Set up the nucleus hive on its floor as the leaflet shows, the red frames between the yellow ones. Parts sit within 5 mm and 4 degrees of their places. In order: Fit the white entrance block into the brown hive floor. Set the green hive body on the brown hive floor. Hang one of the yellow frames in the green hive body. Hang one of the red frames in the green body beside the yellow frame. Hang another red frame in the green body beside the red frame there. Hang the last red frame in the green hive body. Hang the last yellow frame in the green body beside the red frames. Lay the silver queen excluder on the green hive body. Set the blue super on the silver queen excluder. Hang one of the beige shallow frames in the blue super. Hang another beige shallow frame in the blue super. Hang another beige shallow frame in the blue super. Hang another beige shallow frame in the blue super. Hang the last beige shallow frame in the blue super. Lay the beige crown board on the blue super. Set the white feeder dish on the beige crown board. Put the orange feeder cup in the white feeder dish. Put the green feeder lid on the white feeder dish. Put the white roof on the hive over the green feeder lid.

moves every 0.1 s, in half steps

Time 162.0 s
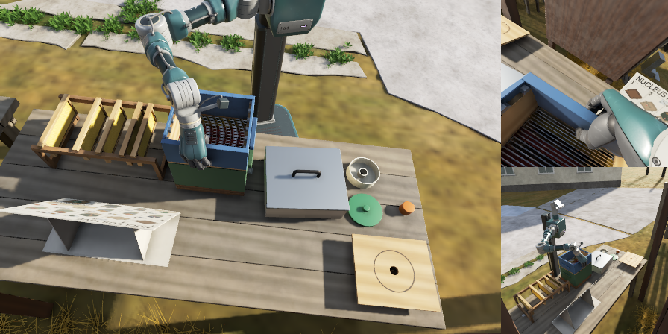C560 R477700371522596517498518402016t515529624i520560625m505559625r487558622l473556609e431661461

Rt500498500i500503500m500503500r500503500l500504500
Rt500492500i500509500m500509500r500512500l500512500
Rt500490500i501510500m499510500l499514500
Rt500491499r500510500l500511500
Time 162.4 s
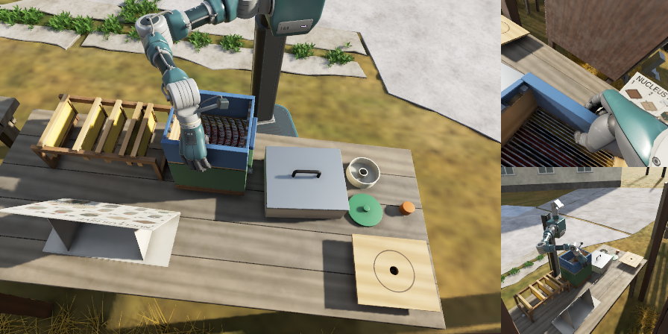C560 R476701370522596517498518402033t515521624i521569625m505569625r487569622l472569610e431661461

Rl500507500
Rt500499500
Rt500503501
R503488503t500504501
